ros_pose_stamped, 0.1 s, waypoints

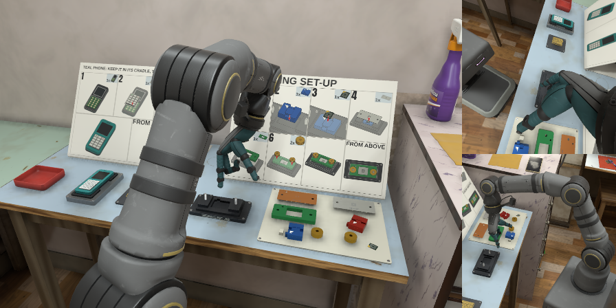R 425 79 120, -35 -44 -83, 2 88 -47, 60, tips 13 -11 103, 13 88 104, 5 36 63. Base. Camera -111 -244 504, 75 47 -46, 53 -85 -1
pose: {position: {x: 0.4253, y: 0.0787, z: 0.1204}, orientation: {x: -0.051, y: -0.955, z: 0.237, w: 0.172}}
gripper: {position: 0.0598}
thumb: {thumb_x: 0.0127, thumb_y: -0.0105, thumb_z: 0.1032}
index: {index_x: 0.0129, index_y: 0.0876, index_z: 0.1043}
middle: {middle_x: 0.0053, middle_y: 0.0362, middle_z: 0.0625}
base: {forward: 0.0000, left: 0.0000, turn_left: 0.000}

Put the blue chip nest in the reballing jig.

pose: {position: {x: 0.4444, y: 0.0428, z: 0.1124}, orientation: {x: 0.025, y: -0.976, z: 0.162, w: 0.143}}
gripper: {position: 0.0606}
thumb: {thumb_x: 0.0126, thumb_y: -0.0103, thumb_z: 0.1033}
index: {index_x: 0.0137, index_y: 0.0890, index_z: 0.1043}
middle: {middle_x: 0.0055, middle_y: 0.0368, middle_z: 0.0624}
base: {forward: 0.0002, left: -0.0004, turn_left: 0.000}
